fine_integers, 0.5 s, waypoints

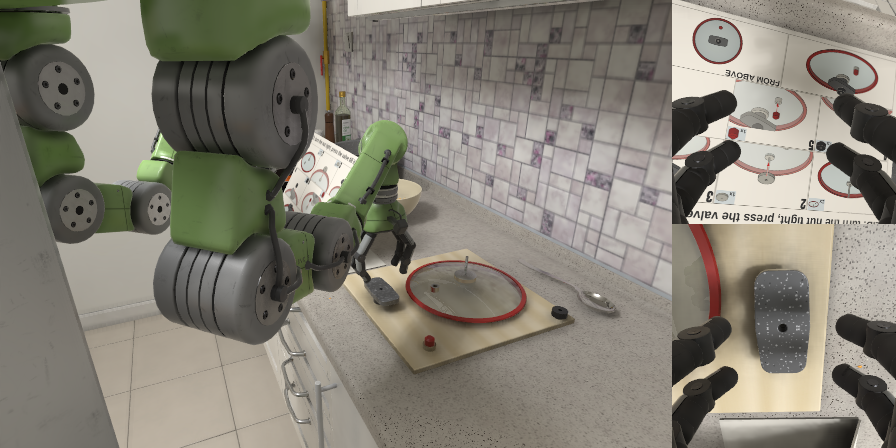R 491 -130 992, 0 0 -100, -82 57 0, 65, tips 19 -40 147, 18 40 147, -18 41 147, -18 -41 147. L 553 243 1133, 44 -18 -88, 36 93 0, 60, tips 18 38 146, 18 -38 146, -18 -38 146, -18 38 146. Base. Camera -212 -498 1429, 76 52 -39, 55 -84 -3
49135,-12957,99178,14487,-27852,7,6482,1883,-4033,14692,1842,4049,14689,-1842,4100,14678,-1842,-4068,14654,55329,24307,113314,4910,26039,-1293,5965,1842,3812,14642,1842,-3753,14626,-1842,-3754,14625,-1842,3803,14620,0,0,0

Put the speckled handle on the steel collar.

49208,-12924,96284,14488,-27855,-2,4804,1883,-3557,14671,1842,3479,14669,-1842,3482,14657,-1842,-3432,14634,55303,24311,113324,4909,26038,-1295,6019,1842,3803,14640,1842,-3755,14624,-1842,-3755,14624,-1842,3832,14623,19,17,1
